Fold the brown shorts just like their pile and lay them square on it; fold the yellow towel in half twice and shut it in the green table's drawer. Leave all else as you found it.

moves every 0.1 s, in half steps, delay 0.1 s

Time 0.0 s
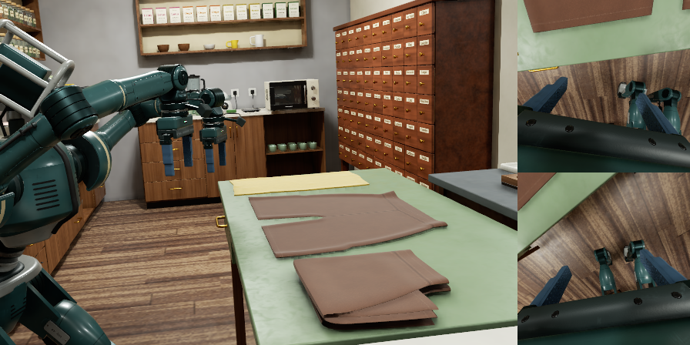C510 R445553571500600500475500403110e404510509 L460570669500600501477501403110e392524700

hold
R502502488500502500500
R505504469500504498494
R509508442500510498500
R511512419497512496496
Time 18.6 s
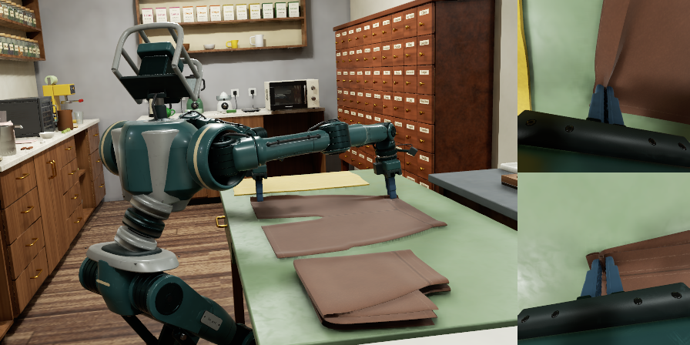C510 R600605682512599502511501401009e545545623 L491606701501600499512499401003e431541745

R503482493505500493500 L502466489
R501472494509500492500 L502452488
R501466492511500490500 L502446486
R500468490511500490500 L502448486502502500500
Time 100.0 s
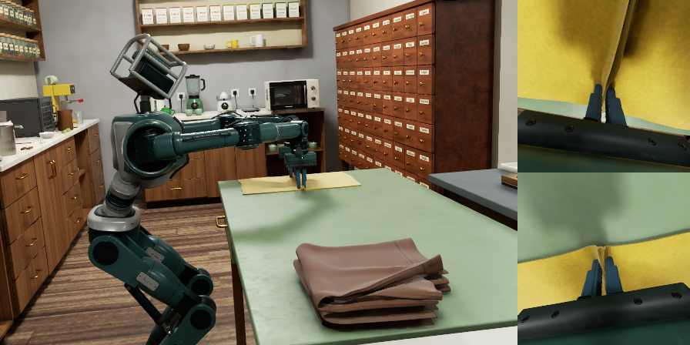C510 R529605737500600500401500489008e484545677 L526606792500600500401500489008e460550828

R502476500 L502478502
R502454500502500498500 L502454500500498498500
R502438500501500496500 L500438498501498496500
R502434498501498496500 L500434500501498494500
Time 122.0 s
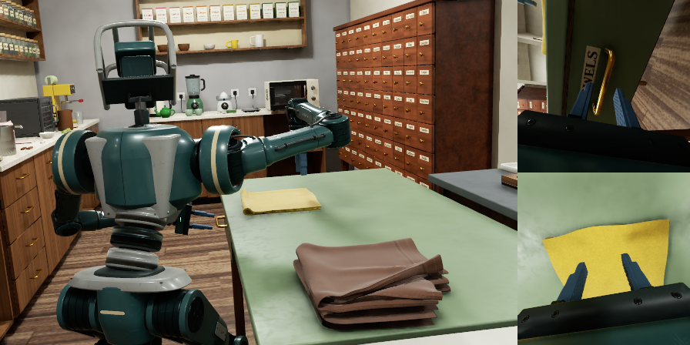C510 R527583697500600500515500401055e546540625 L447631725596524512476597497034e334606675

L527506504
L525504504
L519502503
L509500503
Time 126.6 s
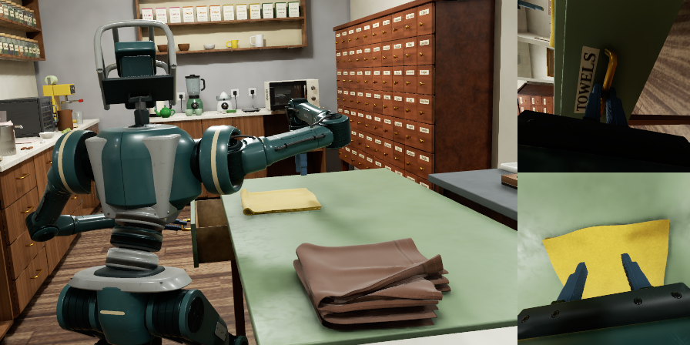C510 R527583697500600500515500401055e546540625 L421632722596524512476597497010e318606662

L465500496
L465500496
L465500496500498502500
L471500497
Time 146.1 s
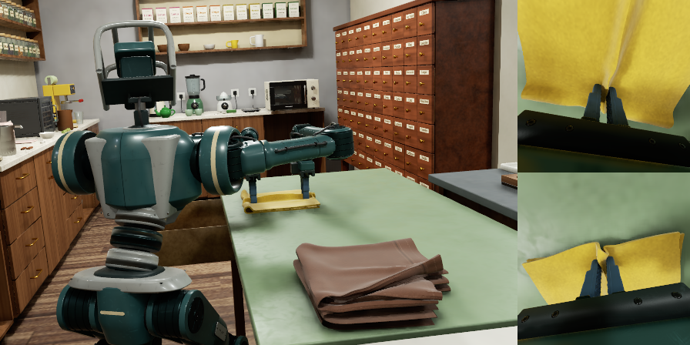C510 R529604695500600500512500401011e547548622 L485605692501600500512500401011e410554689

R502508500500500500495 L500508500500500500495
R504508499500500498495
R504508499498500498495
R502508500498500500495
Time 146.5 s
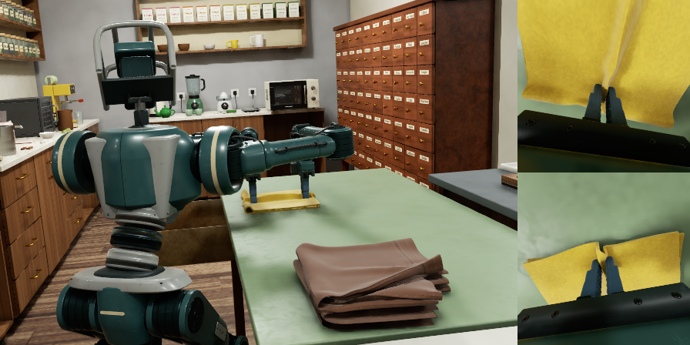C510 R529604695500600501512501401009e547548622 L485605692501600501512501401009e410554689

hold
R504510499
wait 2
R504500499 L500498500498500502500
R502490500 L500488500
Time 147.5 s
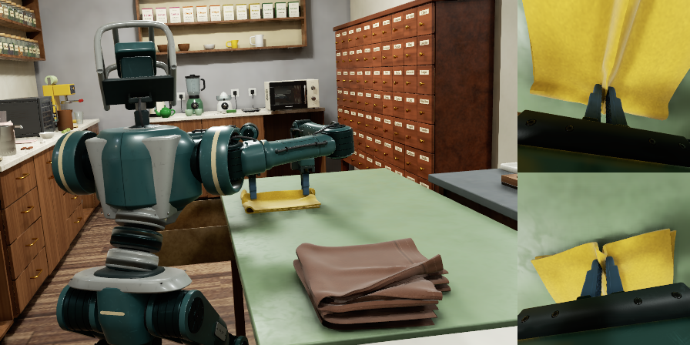C510 R530599695500600500512500401009e547547622 L485600692500600500512500401009e410552689

R498458500 L498458500
R494458501500502498500 L496458503500502502500
R492458501 L492458503
R488460502498502500500 L489460506500504500500
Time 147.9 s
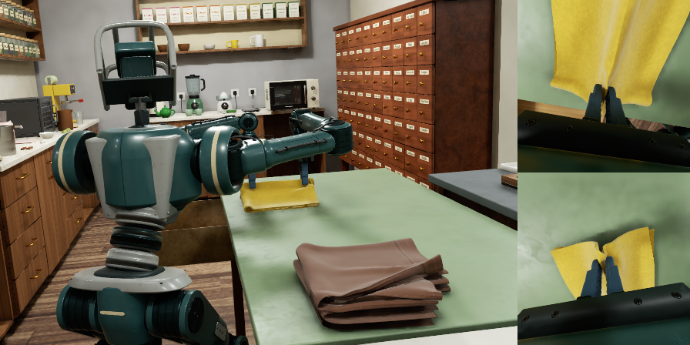C510 R529591695500600500511500401009e547544623 L485591692499600499512499401009e411547688

R488462500498504500500 L485462506500504500500e487466506
R484462501 L485462506500504500500e485456505
R482464499500506500500 L483462509500506500500
R482466499500510500500 L482466511500510500500
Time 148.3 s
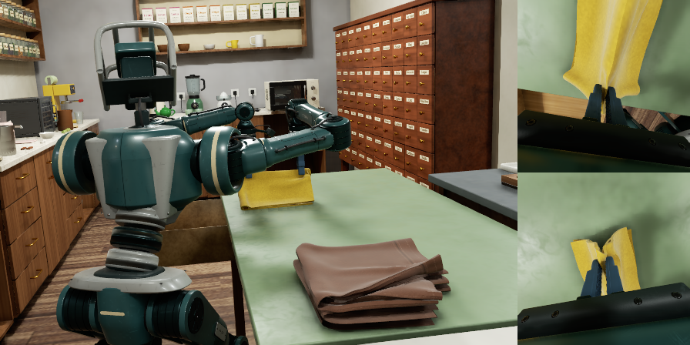C510 R526582695500600500509499400009e546541625 L482582694499600500509500400009e409540689

R477470498500512500500 L478468514500512500500
R475470498500512500500e495480507 L476470514500512502500e479476507
R479476497500510500500 L478478514500510502500e481476507
R486484498 L483484511500508500500e485482506
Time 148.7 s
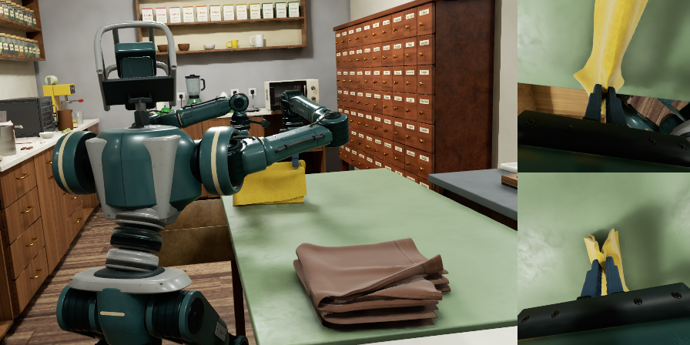C510 R521575695500600500502500400009e545538626 L478575696499600499502499400009e405536691

R492494499498504500500 L491492506e490490504
hold
hold
R500500500
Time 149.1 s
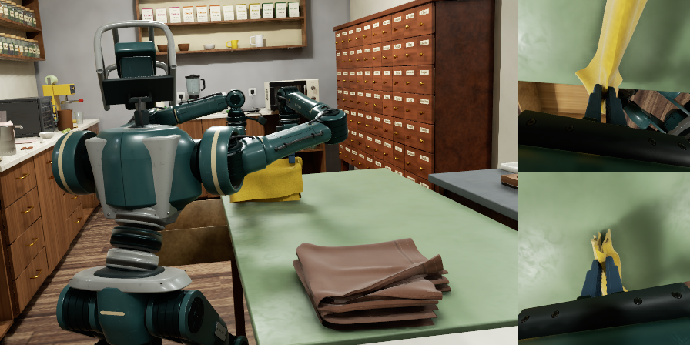C510 R519573695500600499499499400009e544537627 L475573698500600499498499400009e403533692

hold
hold
hold
hold
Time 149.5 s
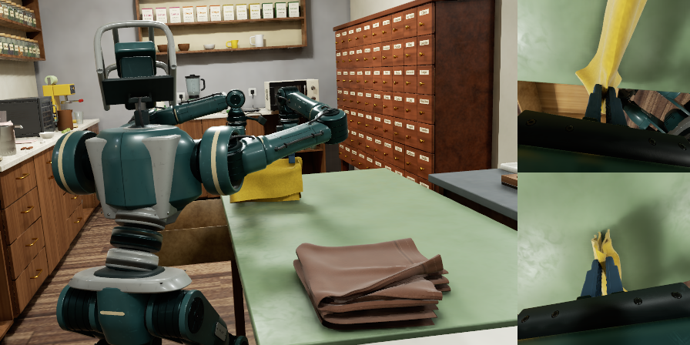C510 R519573695500600499499499400009e544537627 L475573698500600499498499400009e403533692

hold
hold
hold
hold
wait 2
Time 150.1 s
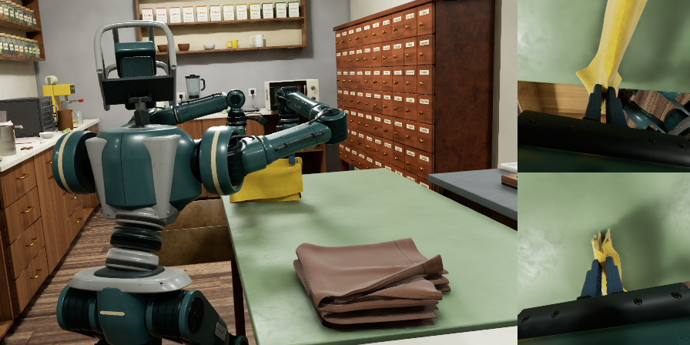C510 R519573695500600499499499400009e544537627 L475573698499600499498499400009e403533692

R494498499500506500500 L493498507500506500500
R483496497502512500500 L486496516500512500500
R471492497502520500500 L476494526502518500500
R465490498502524500500 L471492531502522500500
R461490498500526500500 L469492535502524500500
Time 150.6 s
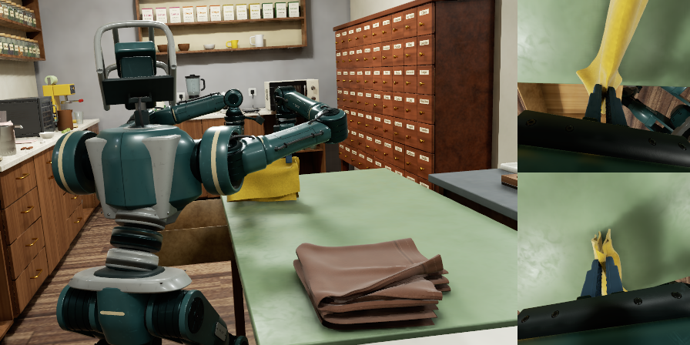C510 R516572694500600500491500400009e544536627 L473572701500600500491500400008e400533693

R461490496500526500500 L469492535502526500500
R461492496502526500500 L469492533502526500500
R459492498502526500500 L469492533502526500500
R457492499502526500500 L471492533502526500500
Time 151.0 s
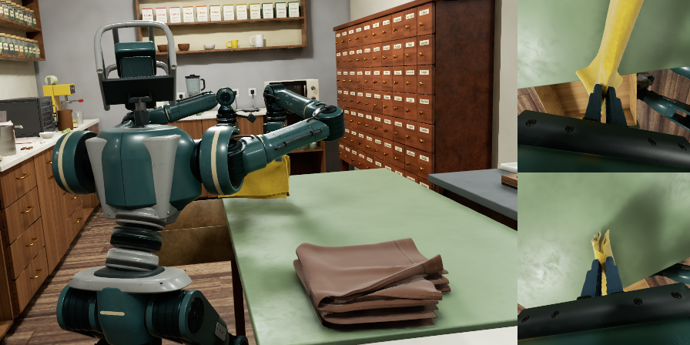C510 R508570694501600501473501404009e543535630 L466571708500600501473501404008e394533696

R455494499502526500500 L471494533500526500500
R456494501502526500500 L471496533500524500500e473496508
R456496501502526500500 L473496533502524500500
R456498501502526500500 L473496531504526499500
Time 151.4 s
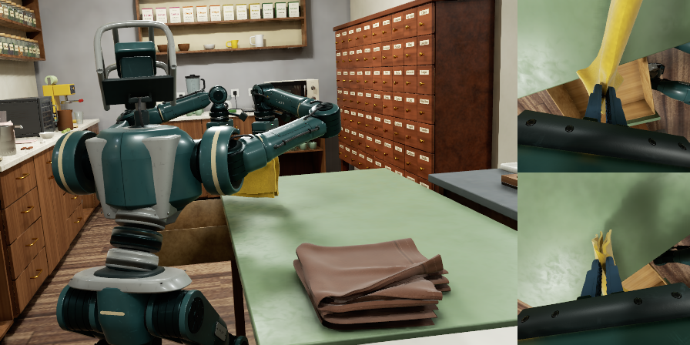C510 R499569694502600502456503410009e540532633 L460570715501600502456502410008e388533699

R456500501502524500500e485484519 L475498530502526498500
R454500503502524498500e481480521 L475500530502526498500
R452500504502526498500 L475500530504524497500
R452500504502526498500 L476500530504524497500
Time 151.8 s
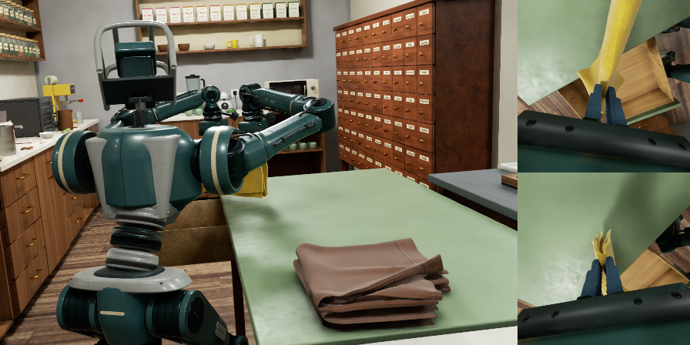C510 R489569694503600503441505420009e537529638 L454569722503600503440504420008e383533700

R450500504504526497500 L476500530502526498500
R448500504504526497500 L477500532501526496500
R448500504504526497500 L478500530503526495500
R448500504502526498500 L478498530504524497500
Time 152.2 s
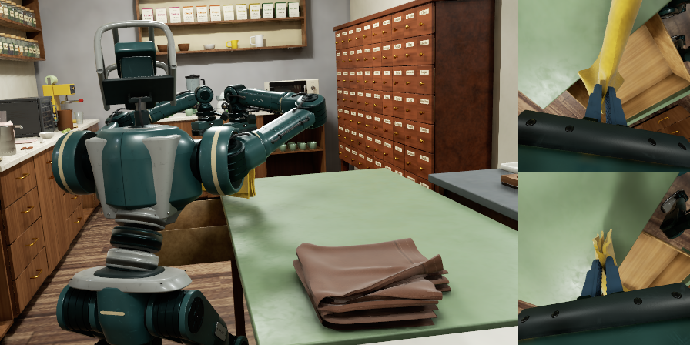C510 R478569695506600505427508432009e531526644 L449569728506600504427507432008e378535702

R446500505502526498500 L478498528504524497500
R446500507504526497500 L476500528504526497500
R444500507503526495500 L478500526501526496500
R446500507501526496500 L478500526501526496500
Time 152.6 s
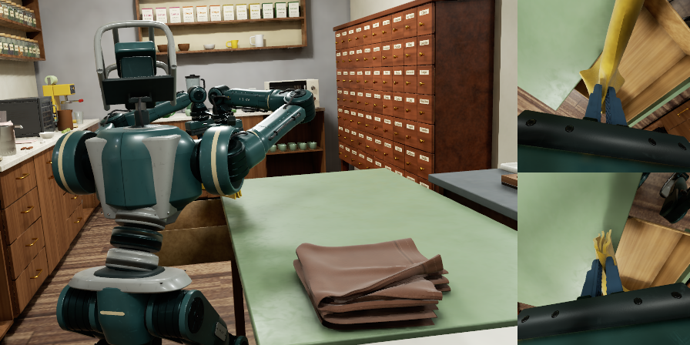C510 R467569696509599505416510447009e523523651 L444569734509599505416510446008e373536703

R444500507502526498500 L478500526504526497500
R445500509504524497500e451480524 L478500526504524497500
R445502509504524497500 L478500524503524495500e476500502
R439508512503524495500 L474506525503524493500
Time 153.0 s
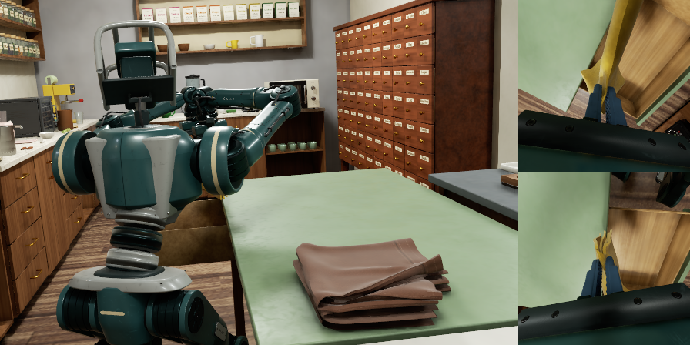C510 R457569697512599505409513461008e513519657 L440569739511599505409512461008e369537704

R433516515501524494500 L472514525503524493500
R435526514501524494500 L473526523501522494500
R443532513503522493500 L477534520501522494500
R467538509503516491500 L488538514501518492500
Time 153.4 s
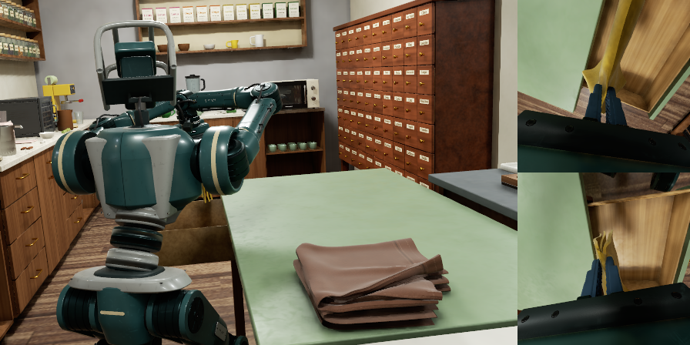C510 R443571700517598504404517478008e499517664 L434571744517599504404517477008e363540704

R486542504501512492500 L497540509503512491500
R498548502501506492500 L503546506503506491500
R504556501503502491500 L505556503503502491500
R506564501501502492500 L505564503500500490500e480536501
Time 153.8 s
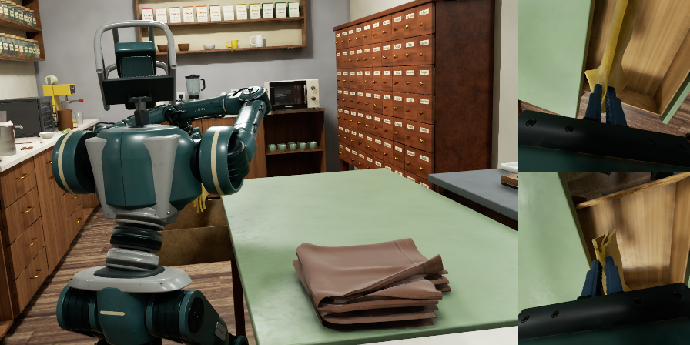C510 R437581702524597503404524488008e491520667 L432581746523597503403523488008e359546705

R508568501501502492500 L508568501500500490500e480534501
R510560500501500492500 L508560501501500492500
R508546501501500494500 L508546499501500494500
R504522501 L504522499
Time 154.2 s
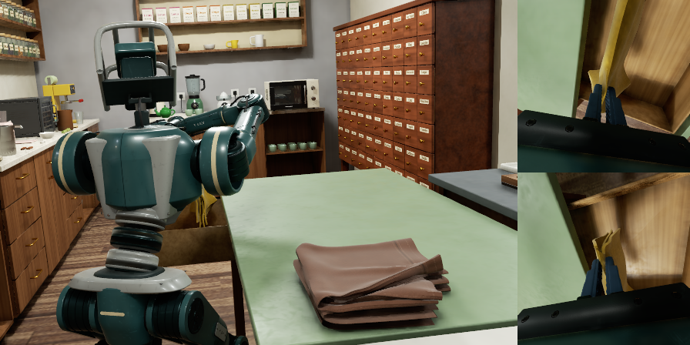C510 R439594702530595503405530489008e490526670 L433595747529596503405529488008e355554705

R502508500
hold
hold
hold
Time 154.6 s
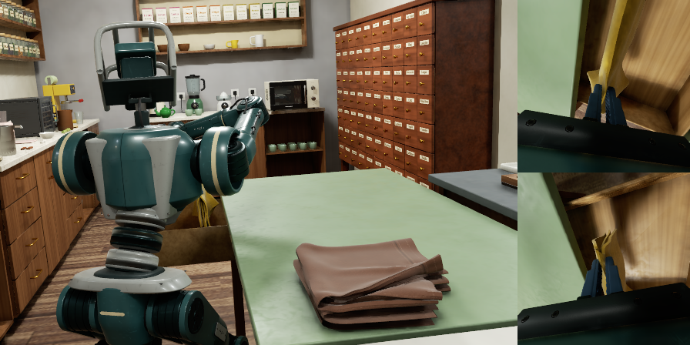C510 R439598702531595504405531489008e490527670 L434598747530595504405531488008e354555705

R500500500500500498500
hold
hold
hold
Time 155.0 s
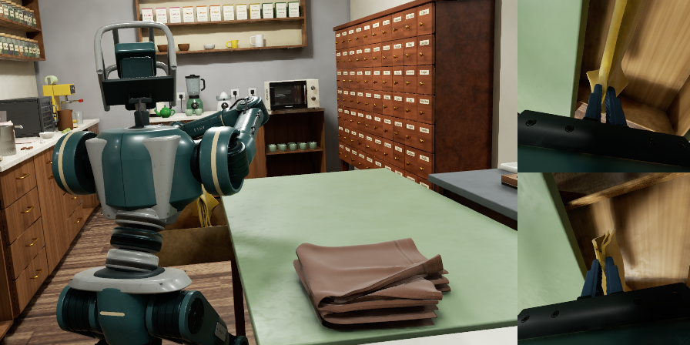C510 R439598702531595504406531489008e489527670 L434598747530595504405530488008e354555705

hold
hold
hold
hold
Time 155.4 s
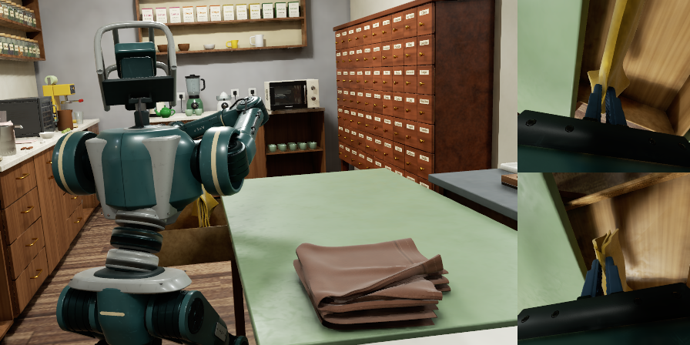C510 R439598702531595504406531489008e489527670 L434598747530595504405530488008e354555705

hold
hold
hold
hold
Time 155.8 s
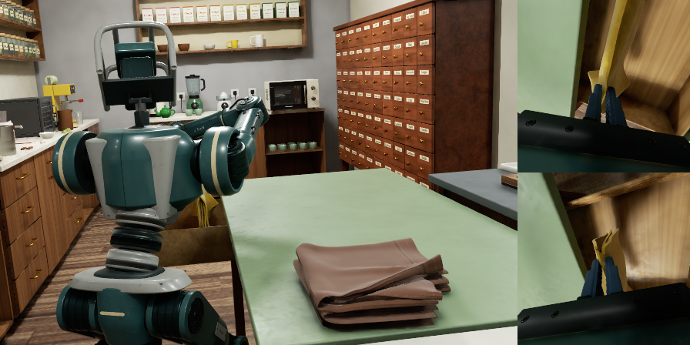C510 R439598702531595504406531489008e489527670 L434598747530595504405530488008e354555705

hold
hold
hold
hold
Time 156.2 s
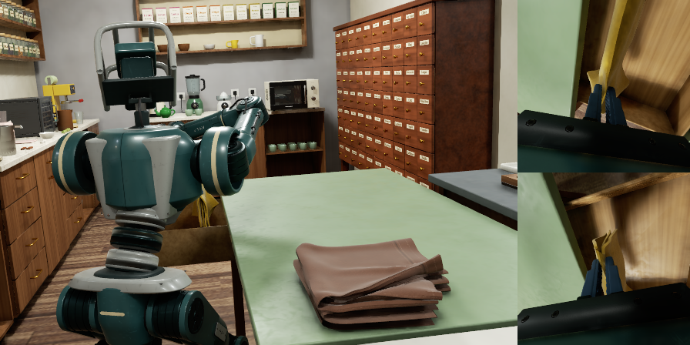C510 R439598702531595504406531489008e489527670 L434598747530595504405530488008e354555705

hold
R502506500501500496500 L504506501501500496500
R506514499501500492500 L509516503501500492500
R510524498500500488500 L511526502502500488500
R514530500502500486500 L512530502502500486500
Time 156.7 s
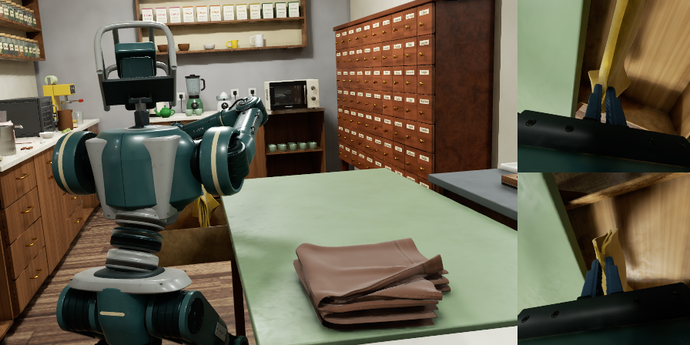C510 R440599702533594504406534489008e488528671 L435600747533594504406533488008e354557705

R514534500501500484500 L516532501501500484500
R516534501501498484500 L519532503503500481500
R518534501501500484500 L519532503503500481500
R520532501501500484500 L521532505501500484500
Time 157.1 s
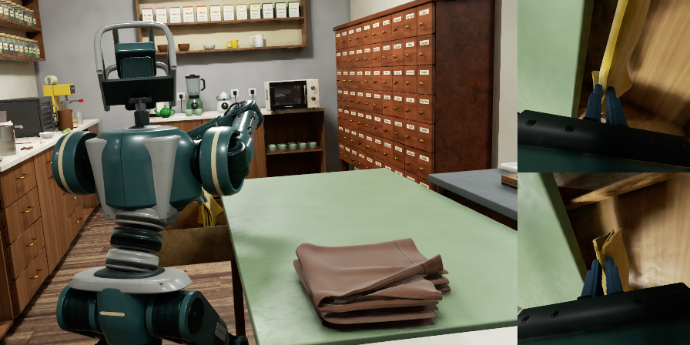C510 R443606702543590505411544489008e485530672 L438606747543590505411543489008e352563704

R525532502501500484500 L525532504501500484500
R527532502501500484500 L527532504503500483500
R523530502501500484500 L523530504503500483500
R516528501501500484500 L517528503501500484500
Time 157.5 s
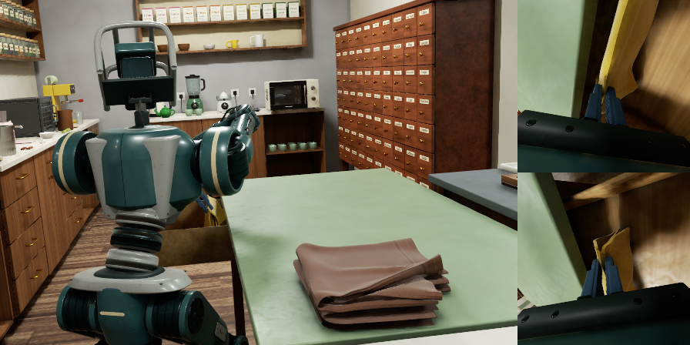C510 R448613703553584506416554490008e482534674 L443613748553585506416553490008e351570703

R504528499 L504526501
R489526498501500496500 L490526500501498496500
R477524498500500500500 L475522498502498500500
R467522495498500502500 L467522497500500502500
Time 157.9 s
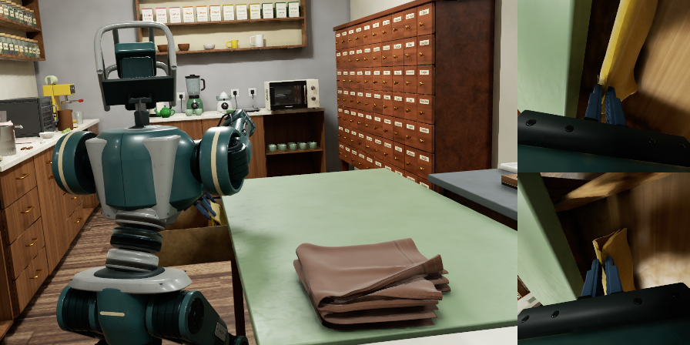C510 R449619703559580507420560490008e477538675 L444619748559581507420559490008e350575701

R463518494499500506500 L463518496499500506500e475494496
R461512494499500508500 L463514496499500508500
R461512494500500510500 L461510496500500510500
R463514496500500510500 L461514496500500510500
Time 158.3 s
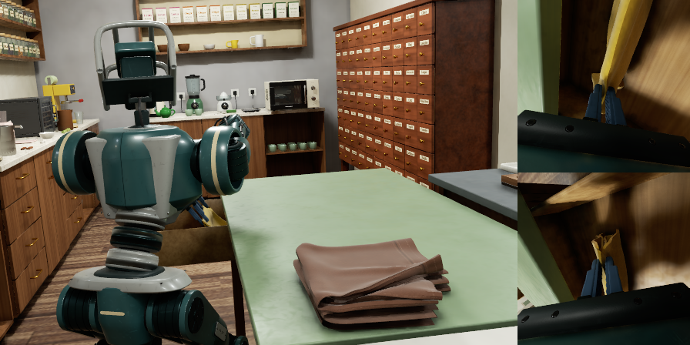C510 R442622702556582507418557490008e473541676 L436623747556583507418556490008e345574700

R467516495500500510500 L465516498499500508500
R469520495497500509500 L469520497499500508500
R471526495498500511500 L471526499498500511500
R473526496498500511500 L473526498498500511500
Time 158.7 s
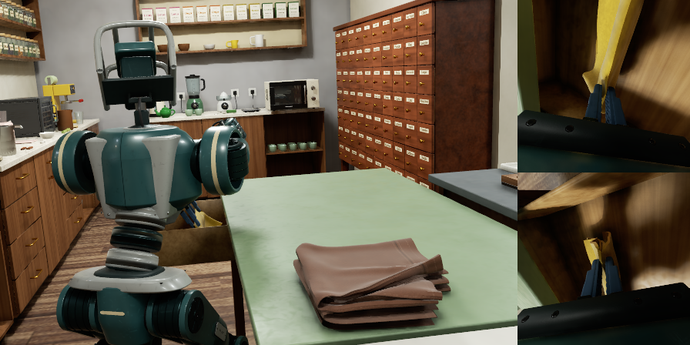C510 R434626701551586506415551489008e470544676 L429626746550586507414551490008e341574699

R483518497 L484518499
hold
hold
R500500500
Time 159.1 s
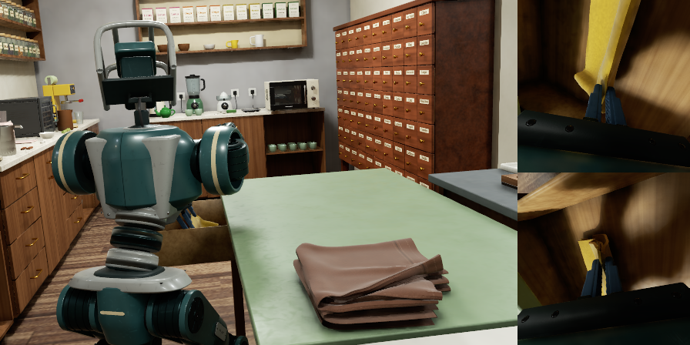C510 R431630701547588505413547489008e468547676 L425630746547588505412547489008e340575698

hold
hold
R496504499500500502500 L496504501500500502500
R490508500501500504500 L492510499501500504500
R484514501499500506500 L483516497501498506500
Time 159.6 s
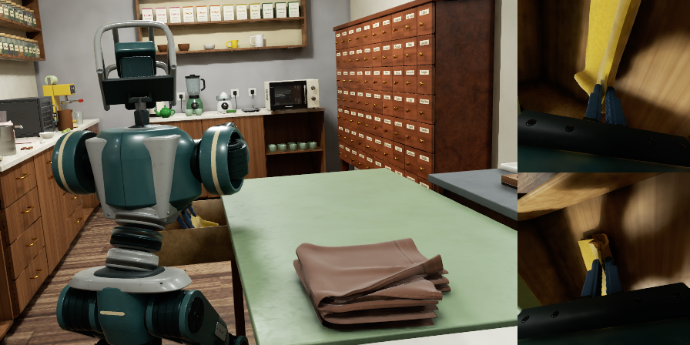C510 R430630701547588506412547489008e468547676 L425630746546588505412547489008e340575698

R480518499499500508500 L481518495501498506500
R478520500499500508500e500528502 L479520495499500508500
R476522500499500508500e498534500 L479522497499500508500
R478522500499500508500e496524501 L477522498499500508500
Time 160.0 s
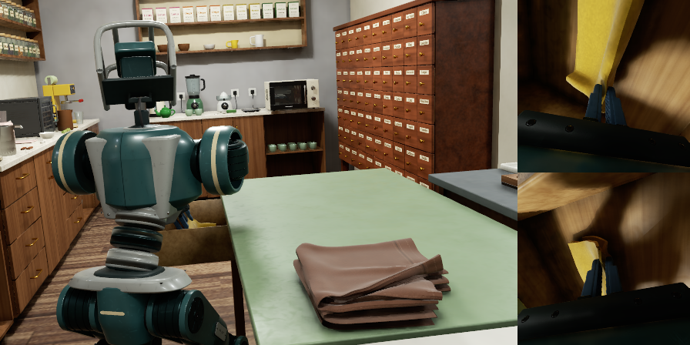C510 R426633701542590505410543489008e467551676 L421634745542590506410543489008e338575697

R477520498499500508500e496518499 L477522498499500508500e496500499
R479520497499500508500 L480520499499500508500
R479522497499500508500 L480520499499500508500
R479524497499500508500 L477526498497500509500
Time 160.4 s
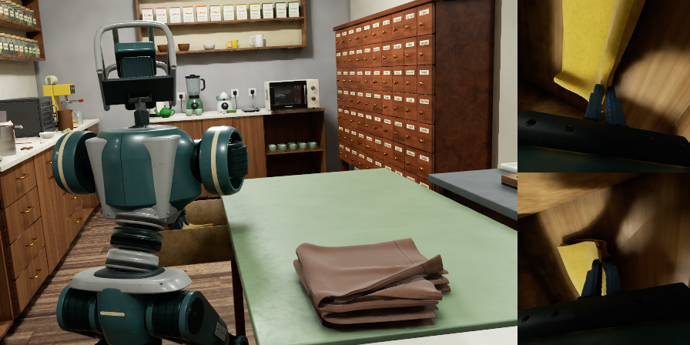C510 R422638700538593505408538489008e466555676 L417638744537593506408538489008e337575697

R477520498499500508500 L477520498499500508500
R482516499499500508500 L483516497499500506500
R488512498e504518497 L488512498499500504500
R494506499501500504500 L494508499
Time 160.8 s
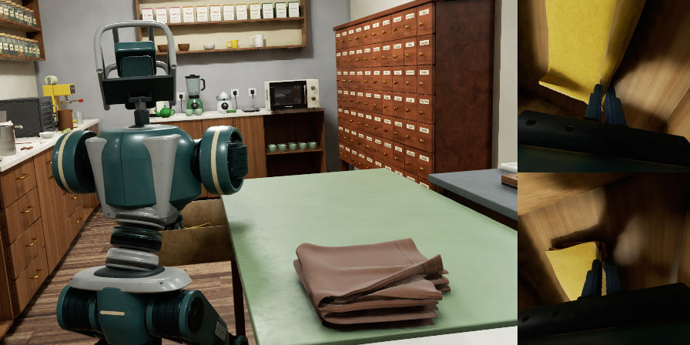C510 R418642700533594504406533488008e464559675 L413643744533594505406533489008e336576696

hold
hold
hold
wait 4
R500502500500500500510 L500500500500500500506
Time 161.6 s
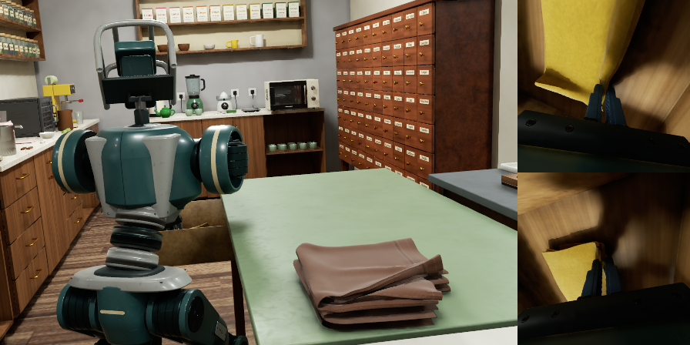C510 R417643700532595504406532488008e465560675 L412644743532595504406532488008e336576696

R500500500500500500518 L500500500500500502518
hold
R500498500498500502514 L500498500500500502516
R500498500 L498496500
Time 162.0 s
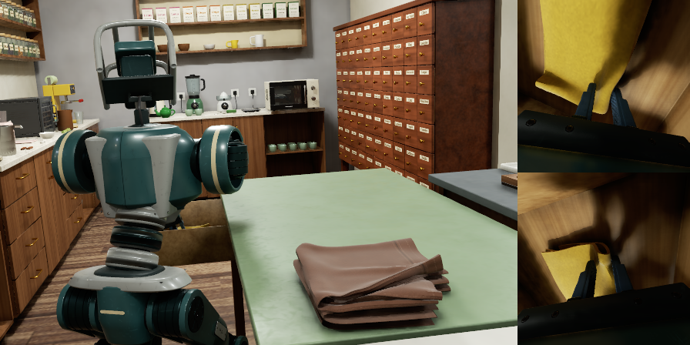C510 R417643700532595504406532488030e465560675 L412644743531595504406531488030e336576696

R500498500500500502509 L500496500500500500510
R500498500
R500498500 L500498500
hold
